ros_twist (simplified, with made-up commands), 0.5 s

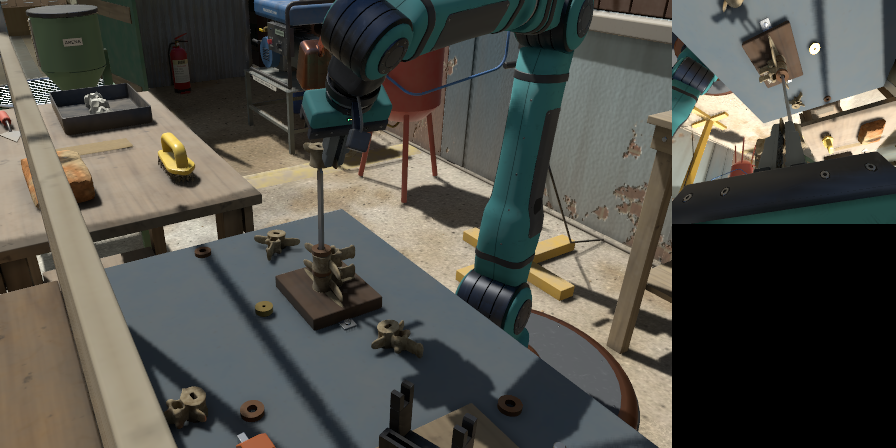R 470 82 272, -3 -52 -86, 100 -5 -1, 6. Camera 794 828 579, -36 -81 -46, -91 40 0

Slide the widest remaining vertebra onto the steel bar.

twist: {linear: {x: 0.000, y: 0.001, z: -0.054}, angular: {x: 0.00, y: 0.00, z: 0.00}}
gripper: {position: 0.000}
